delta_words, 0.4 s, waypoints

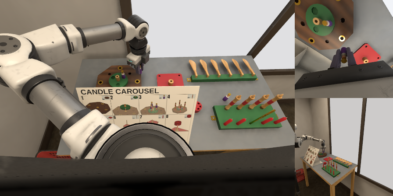R -38 532 468, -1 100 0, 56 0 83, 18. Base. Head -2 60. Camera 662, 0 87 50, 100 0 0

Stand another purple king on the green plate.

R left 112 up 6 away 14 ccw 1 close 18 B500500500
